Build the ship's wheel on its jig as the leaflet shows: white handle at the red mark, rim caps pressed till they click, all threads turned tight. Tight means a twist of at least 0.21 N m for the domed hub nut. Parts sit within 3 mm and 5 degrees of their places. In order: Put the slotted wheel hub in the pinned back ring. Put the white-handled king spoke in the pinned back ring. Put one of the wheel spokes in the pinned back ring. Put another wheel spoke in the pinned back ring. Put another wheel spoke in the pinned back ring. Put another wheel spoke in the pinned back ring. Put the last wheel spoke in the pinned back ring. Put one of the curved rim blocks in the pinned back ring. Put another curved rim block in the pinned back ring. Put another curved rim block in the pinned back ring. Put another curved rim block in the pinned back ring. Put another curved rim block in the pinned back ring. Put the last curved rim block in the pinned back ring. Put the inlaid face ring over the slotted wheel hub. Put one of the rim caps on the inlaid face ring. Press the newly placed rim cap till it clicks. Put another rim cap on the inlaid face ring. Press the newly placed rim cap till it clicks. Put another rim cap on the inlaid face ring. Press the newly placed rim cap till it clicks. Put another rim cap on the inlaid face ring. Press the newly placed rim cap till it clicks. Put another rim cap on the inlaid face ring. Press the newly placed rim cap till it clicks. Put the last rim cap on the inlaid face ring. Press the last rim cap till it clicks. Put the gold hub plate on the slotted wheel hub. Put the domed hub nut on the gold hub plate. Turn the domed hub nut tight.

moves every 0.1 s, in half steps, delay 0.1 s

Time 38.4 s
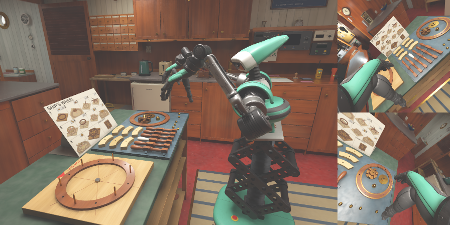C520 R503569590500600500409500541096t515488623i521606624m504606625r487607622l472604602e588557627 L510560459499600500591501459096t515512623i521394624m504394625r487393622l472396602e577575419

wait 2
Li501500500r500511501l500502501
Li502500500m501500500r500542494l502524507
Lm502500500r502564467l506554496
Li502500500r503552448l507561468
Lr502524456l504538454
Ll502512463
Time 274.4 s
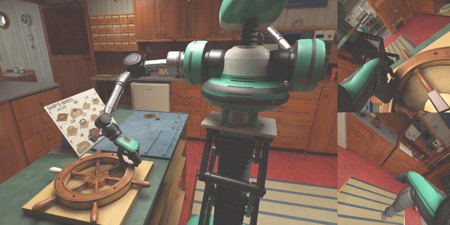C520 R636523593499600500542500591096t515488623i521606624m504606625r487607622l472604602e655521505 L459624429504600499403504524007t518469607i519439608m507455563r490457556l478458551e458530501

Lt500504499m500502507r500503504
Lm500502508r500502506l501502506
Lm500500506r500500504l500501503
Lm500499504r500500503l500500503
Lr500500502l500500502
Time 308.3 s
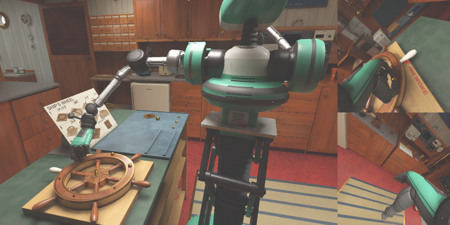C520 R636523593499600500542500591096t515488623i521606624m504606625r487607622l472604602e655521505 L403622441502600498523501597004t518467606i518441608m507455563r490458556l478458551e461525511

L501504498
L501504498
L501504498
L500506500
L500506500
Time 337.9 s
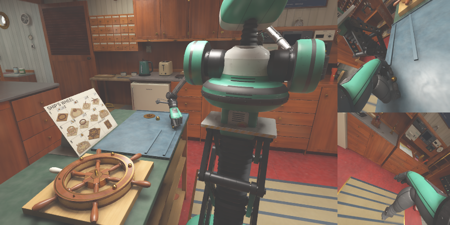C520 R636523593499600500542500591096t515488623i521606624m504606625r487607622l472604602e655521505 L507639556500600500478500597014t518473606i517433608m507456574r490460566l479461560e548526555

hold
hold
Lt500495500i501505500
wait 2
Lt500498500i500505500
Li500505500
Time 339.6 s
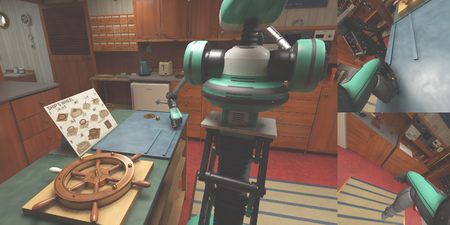C520 R636523593499600500542500591096t515488623i521606624m504606625r487607622l472604602e655521505 L507639556501600500478500597003t518467606i518441608m507456569r491460561l480461555e548527555

hold
Lm500500497r500499498l500499498
L498484499
L499454497
L488434482m500499498r500499499l500499499
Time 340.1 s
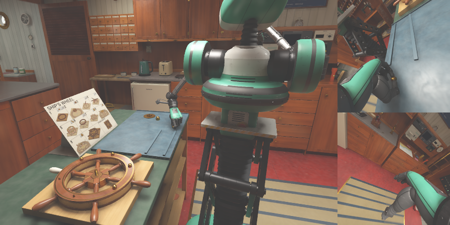C520 R636523593499600500542500591096t515488623i521606624m504606625r487607622l472604602e655521505 L507638556501600500478500597003t518467606i518441608m507456565r490460558l479460552e548526555

L468430455500502500500
L448446428498504499500
L432470409498506499500r499499499l500499499
L422488401497508501500
L421492399497508501500
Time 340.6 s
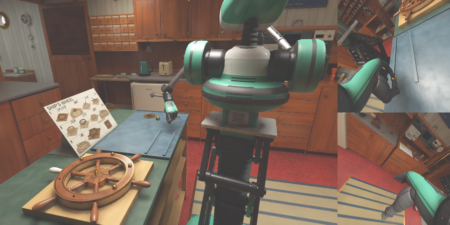C520 R637523593499600500542500591096t515488623i521606624m504606625r487607622l472604602e655521505 L497624542501600500480500598004t518467606i518441608m507455563r490459557l478459551e547514554

L422492397499508502500
L422492397499510502500
L422492397497510501500
L420492396497510501500
L420494396499512502500
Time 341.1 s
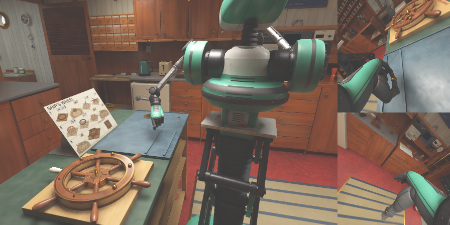C520 R636523593499600500542500591096t515488623i521606624m504606625r487607622l472604602e655521505 L476622515501600499488501599004t518467606i518441608m507455563r490458556l478458551e532515556

L420492396499512502500
L421492399497512501500
L422492397497512501500
L420492396499512502500e401514468
L420492396499512502500e399512456
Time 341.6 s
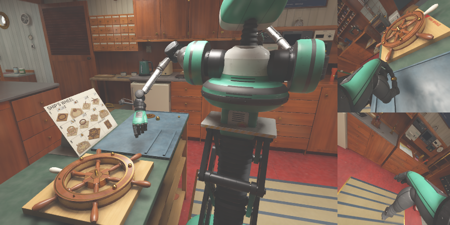C520 R636523593499600500542500591096t515488623i521606624m504606625r487607622l472604602e655521505 L455620488501600498499502600004t518467606i518441608m507455563r490458556l478458551e506517553

L419492398497512503500
L419492398497510503500
L421494399499510502500
L422492397499512502500
L422492397499512502500
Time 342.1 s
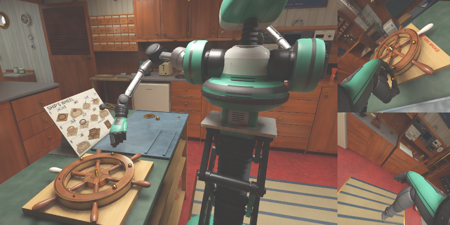C520 R636523593499600500542500591096t515488623i521606624m504606625r487607622l472604602e655521505 L434619461500600497509503600004t518467606i518441608m507455563r490458556l478458551e480519538

L420492396499510502500
L422492397499510502500
L421492399499510502500
L422492401499508502500
L424492404499508502500
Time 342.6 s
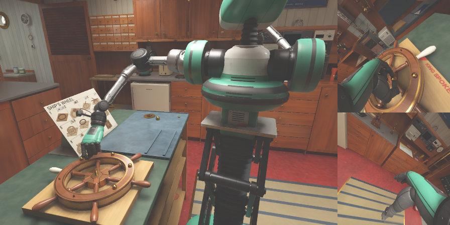C520 R636523593499600500542500591096t515488623i521606624m504606625r487607622l472604602e655521505 L414617433500600497518503598004t518467606i518441608m507455563r490458556l478458551e463526516

L431494413499506504500
L439496425499504504500
L451504443501504503500
L466516461
L478520479
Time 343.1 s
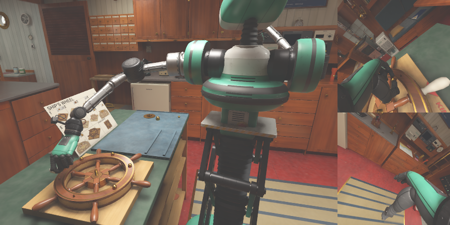C520 R636523593499600500542500591096t515488623i521606624m504606625r487607622l472604602e655521505 L398617411500600496523504597004t518467606i518441608m507455563r490458556l478458551e457535494

Lt499495498i501507496r500499500
L496502500499500502500
hold
hold
hold
